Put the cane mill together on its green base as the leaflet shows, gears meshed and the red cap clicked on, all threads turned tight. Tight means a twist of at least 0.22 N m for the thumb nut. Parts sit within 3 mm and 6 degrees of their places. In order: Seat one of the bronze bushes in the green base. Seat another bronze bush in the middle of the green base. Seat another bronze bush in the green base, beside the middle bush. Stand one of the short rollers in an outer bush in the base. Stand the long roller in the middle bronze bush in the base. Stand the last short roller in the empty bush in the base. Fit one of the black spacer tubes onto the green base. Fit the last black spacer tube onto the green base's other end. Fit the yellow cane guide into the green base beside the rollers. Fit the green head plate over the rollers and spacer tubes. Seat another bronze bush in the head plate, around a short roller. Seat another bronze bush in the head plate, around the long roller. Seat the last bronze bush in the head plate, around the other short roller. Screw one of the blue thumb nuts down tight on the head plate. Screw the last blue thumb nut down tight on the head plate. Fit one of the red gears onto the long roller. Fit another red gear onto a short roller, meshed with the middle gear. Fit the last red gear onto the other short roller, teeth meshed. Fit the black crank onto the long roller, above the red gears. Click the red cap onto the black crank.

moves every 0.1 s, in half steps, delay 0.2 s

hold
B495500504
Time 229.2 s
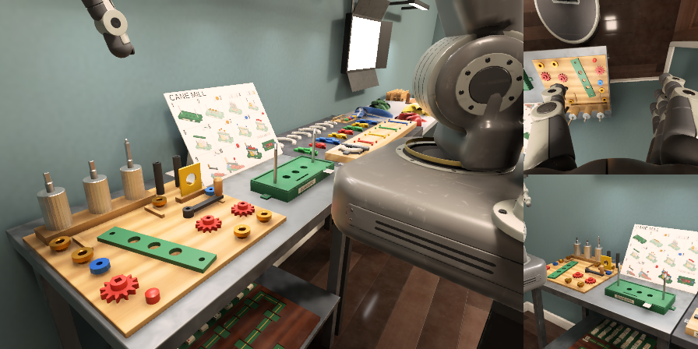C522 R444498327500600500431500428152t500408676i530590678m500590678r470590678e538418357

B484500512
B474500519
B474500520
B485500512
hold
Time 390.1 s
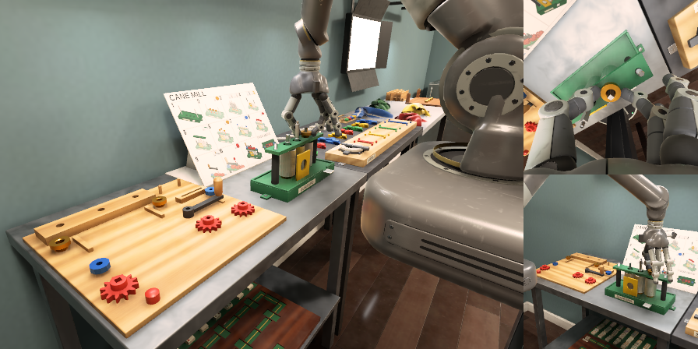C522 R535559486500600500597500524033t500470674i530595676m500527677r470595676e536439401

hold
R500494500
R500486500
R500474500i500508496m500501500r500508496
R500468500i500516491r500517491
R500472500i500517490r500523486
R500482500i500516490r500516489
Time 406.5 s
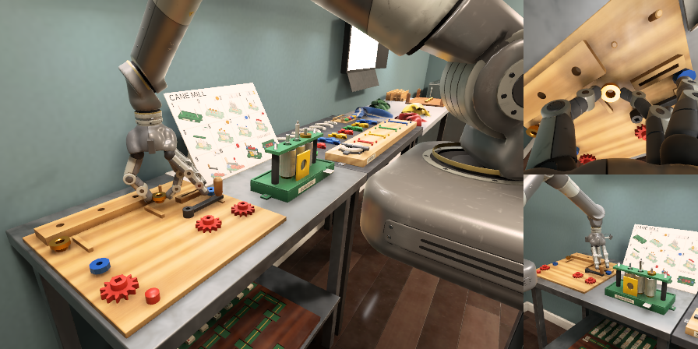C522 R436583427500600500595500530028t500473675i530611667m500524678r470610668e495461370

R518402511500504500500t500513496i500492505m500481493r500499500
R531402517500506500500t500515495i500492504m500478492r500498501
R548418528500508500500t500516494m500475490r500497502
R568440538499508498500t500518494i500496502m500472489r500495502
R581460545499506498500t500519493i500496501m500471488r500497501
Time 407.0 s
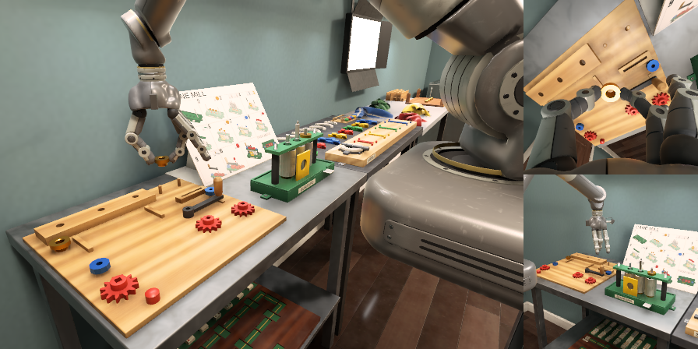C522 R441558429499600500596501527029t500472675i530599675m500525678r470604672e504448367

R588474548500506500500i500497501
R590478548500508500500r500496502
R590478548499508498500
R588480548499506498500
R590480550500506500500
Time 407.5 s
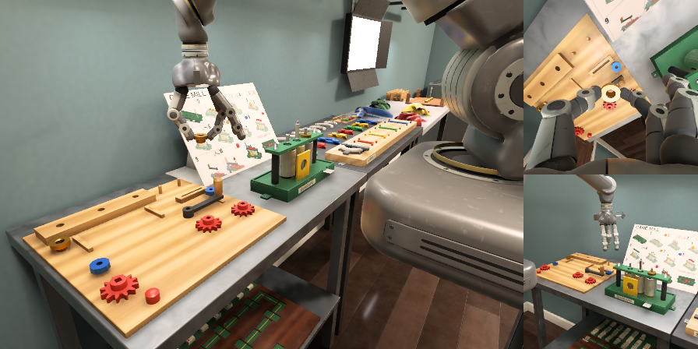C522 R462549441499600500598501521028t500473675i530594676m500525678r470599674e516437369

R590478548500506500500
R590478548501508498500
R590478550501508498500
R590480548500506500500
R590480548500506500500
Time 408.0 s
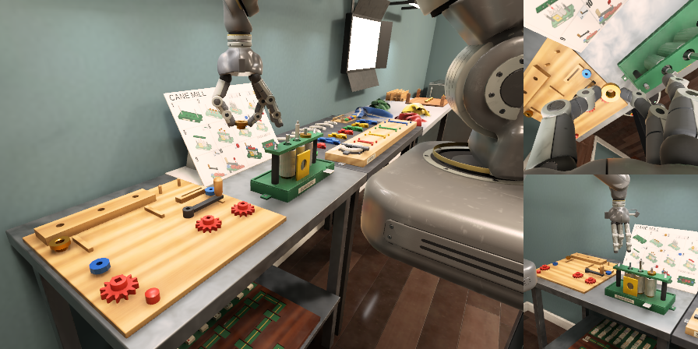C522 R489543455500600500599500514028t500473675i530594676m500525678r470596676e526431374

R588480548501508498500
R588480548501508498500
R588480548
R581486544500504500500
R566498537
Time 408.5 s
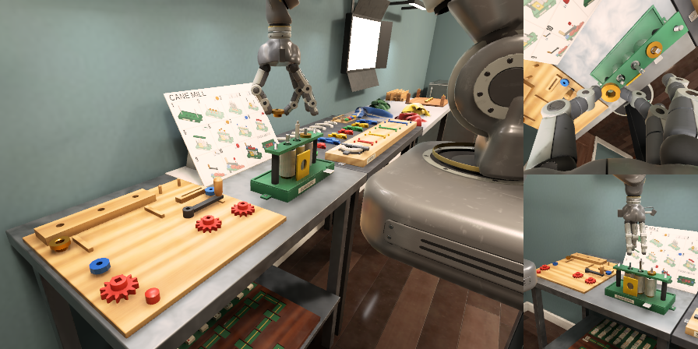C522 R514537469500600500600500507028t500473675i530594676m500525678r470596676e534429380

R545510525
R521516512501500498500
R506516502
R501510498
R500506500
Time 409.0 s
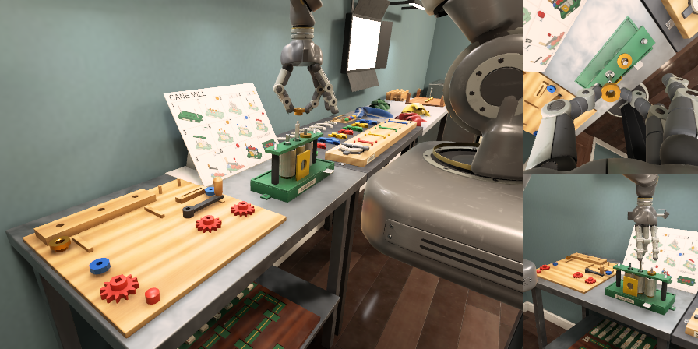C522 R527539476500600500600500506028t500473675i530594676m500525678r470596676e537430386

hold
R498502499
R498502499
hold
hold
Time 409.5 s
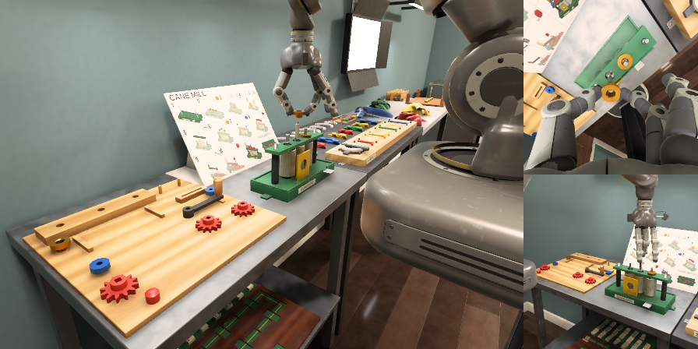C522 R527540476500600500600500506028t500473675i530594676m500525678r470596676e537430386

hold
R500506500
R499512502
R499512502
R499512502
R500518500
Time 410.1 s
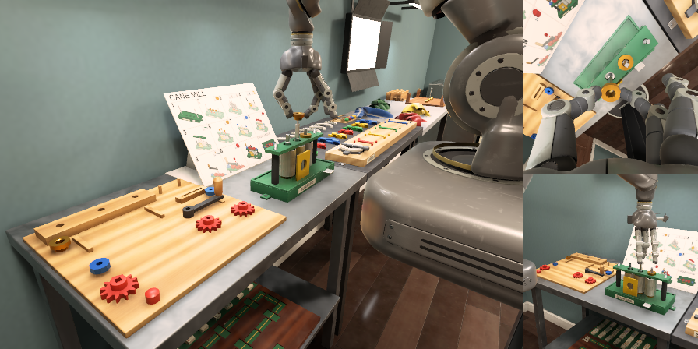C522 R527542476500600500600500506028t500473675i530594676m500525678r470596676e536431387

R500526500
R500534500498500499500
R500538500499500498500
R500536500499500498500
R501532498
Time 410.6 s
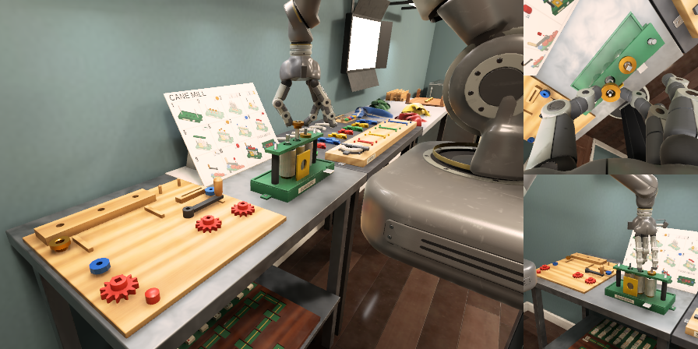C522 R527548476501600499600499506028t500473675i530594676m500525678r470596676e534433390

R500524500
R500518500
R500516500
R500514500
R500512500
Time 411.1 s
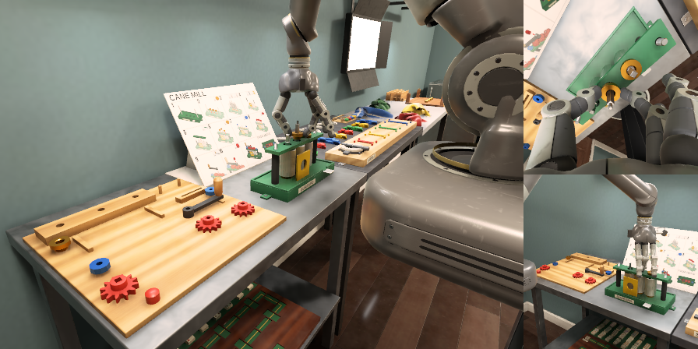C522 R527557476502600498600498506028t500473675i530594676m500525678r470596676e532436393

R502510499
R502510499
hold
hold
Rt500509497m500485495
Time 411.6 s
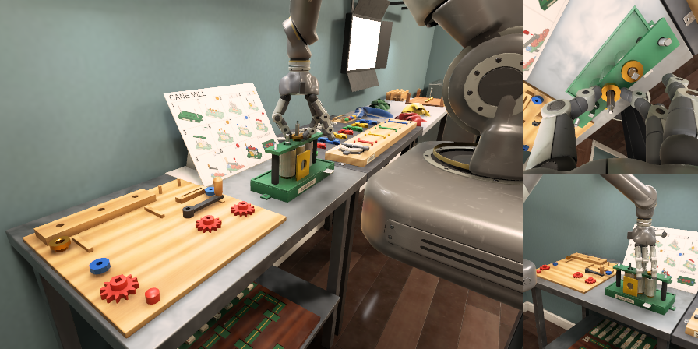C522 R527558476501600499600499506028t500473675i530594676m500525678r470596676e531437394

Rt500500499m500499500
Rt500498500m500501500
Rt500497500m500503500
hold
hold
R500506500t500498501m500503501
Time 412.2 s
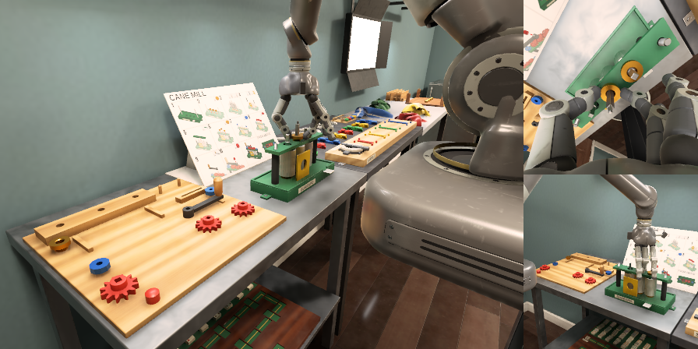C522 R527559476501600499600499506031t500471674i530594676m500526677r470596676e531437394

R500502500t500497501
R500500500
Rt500497501m500503501
hold
Rt500498501
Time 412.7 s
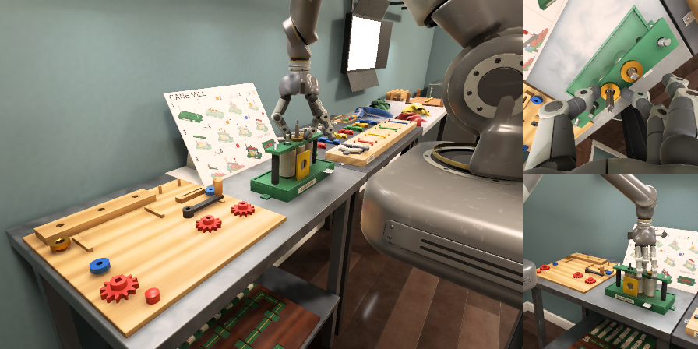C522 R527558476501600499600499506034t500470675i530594676m500528678r470596676e531437394

hold
R498496499t500502501i500530481m500496500r500529481
R498486499t500503501m500495500
R500470500m500495500
R502454501t500505500m500497500
R500454500t500507498i500500499m500489497r500499500
R498468499t500503500i500501499m500499500r500501499
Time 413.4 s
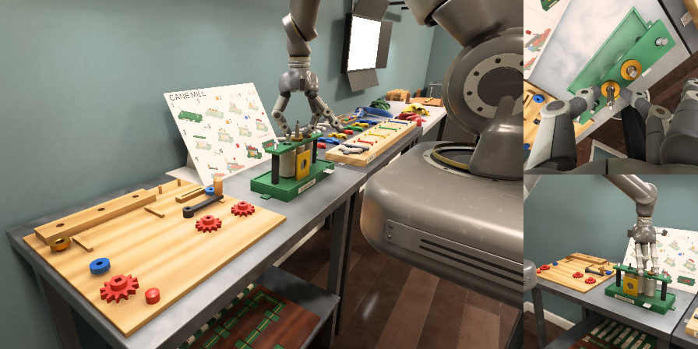C522 R527555476502600499600498506030t500471676i530622659m500525678r470622659e532436392

R500482500
Rt500499501
R500498500
hold
hold
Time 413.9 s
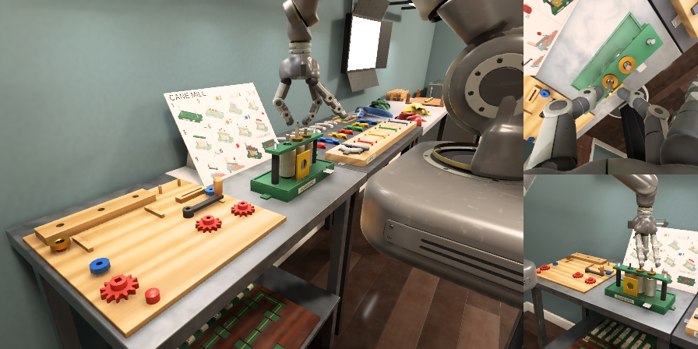C522 R527547476502600499600498506024t500475676i530625657m500522678r470625657e534433390

Rt500497501m500504501
Rt500482506m500520505
Rt500456506m500543505
Rt500441500m500552501
Rt500451496m500548495
Rt500469493
Rt500485495
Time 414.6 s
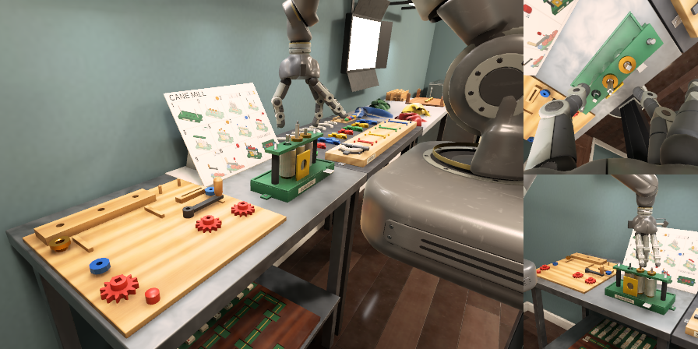C522 R527547476502600499600498506098t500440683i530625657m500561684r470625657e534433390

Rt500492497
hold
R497498497t500506499m500493500
R490492491t500511500m500489500
R476492481t500511499m500489499
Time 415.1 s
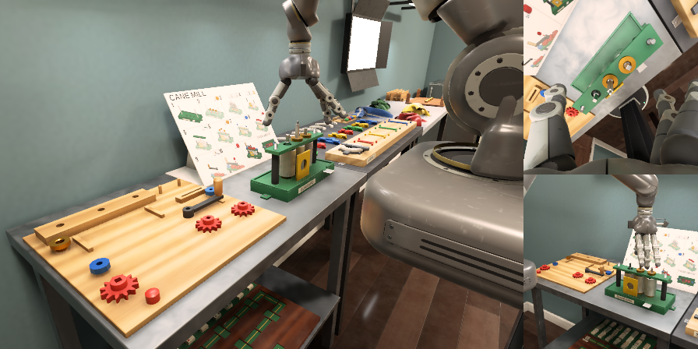C522 R527547476502600499600498506152t500408676i530625657m500590678r470625657e534433390

R457498467t500509499m500490499
R439506452t500508499m500490499
R423514441501498498500t500507500m500488500
R416518435t500506500m500488500
R414520435503498497500t500507500m500487500
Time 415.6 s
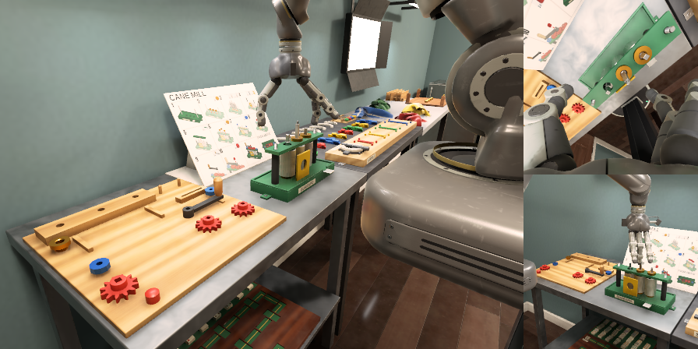C522 R518547469502600499600498506127t500423676i530625657m500573678r470625657e532431384

R416522435t500507500m500488500
R417524433501498498500t500508499m500488500
R414524435501498498500t500508500m500488499
R416522435503498497500t500509500m500488494
R414522435t500510500m500488488
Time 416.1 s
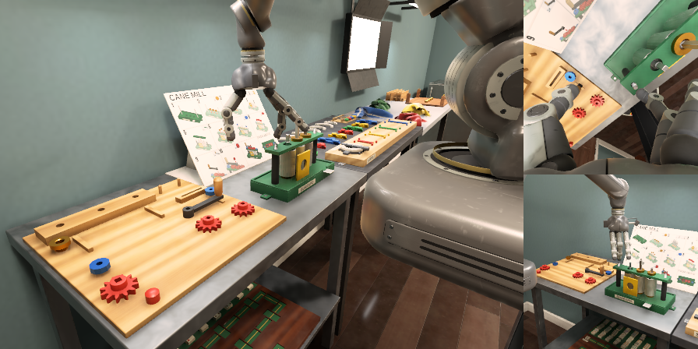C522 R494553451504600501600496507099t500432676i530625657m500554678r470625657e524432373

R415522433502498499500t500510500m500487484
R416524435501498498500t500510500m500490488
R416524435501498498500t500509499m500496494
R414524435502498499500t500511492m500498498
R414524435502496499500t500512488
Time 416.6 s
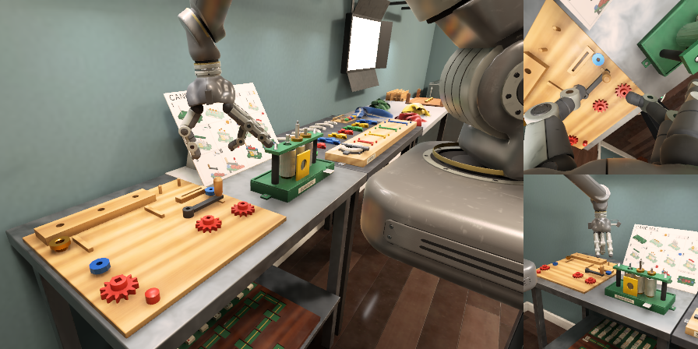C522 R471559433507600503599493509065t500445676i530625657m500534662r470625657e514437363

R416522435502496499500t500512484
R416522435502498499500t500510491m500498500
R416522435t500505500i500496503m500492497r500496504
R416524435501498498500t500498501i500501500m500499500r500499500
R416524435502498499500t500500497i500501499m500502501
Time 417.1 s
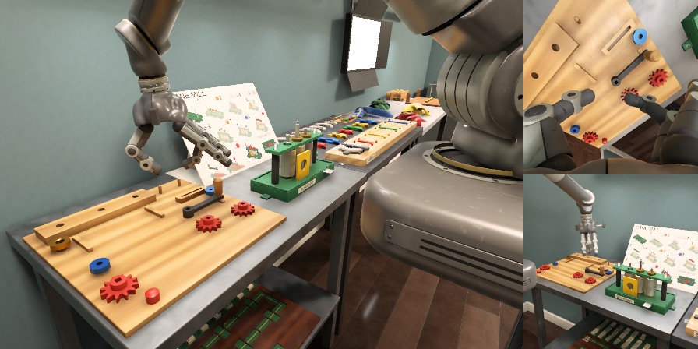C522 R447565415510599505599490511045t500463661i530625657m500532660r470625657e503446353

R414524435502498499500t500501496r500502498
R416524435502498499500t500500499m500499499r500502499
R416526435502498499500t500503500i500495504m500491496r500498502
R416526435t500499500i500500501m500498499r500499501
R418528436500498500500t500504498i500496504m500495499r500496504
